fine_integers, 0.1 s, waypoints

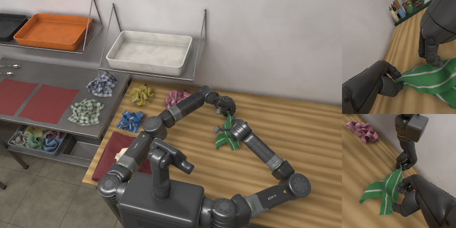R 542 -209 75, 3 0 -100, 99 14 3, 35, tips 15 22 124, 21 72 125, 4 72 126, -13 72 122, -28 75 110. L 676 -157 56, 1 -2 -100, -53 85 -3, 3, tips 16 -41 122, 20 -59 125, 4 -59 125, -13 -54 122, -28 -57 109. Base. Camera -302 -248 1293, 58 25 -78, 27 -96 -10
54242,-20937,7465,20411,23619,324,3513,1454,2161,12421,2115,7164,12532,428,7184,12555,-1269,7222,12193,-2758,7481,10968,67556,-15650,5645,-8697,30119,-401,259,1605,-4137,12240,2041,-5892,12501,449,-5899,12454,-1281,-5450,12222,-2793,-5655,10936,0,0,0

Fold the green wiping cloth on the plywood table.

53268,-24007,10450,19090,24666,484,4175,1452,1817,12421,2116,7503,12533,427,7534,12556,-1270,7561,12194,-2759,7811,10968,64987,-16376,8166,-8732,30081,-418,0,1714,-5615,11623,2011,-4881,12168,470,-5432,12247,-1271,-5370,12197,-2790,-5650,10937,-14,-13,0
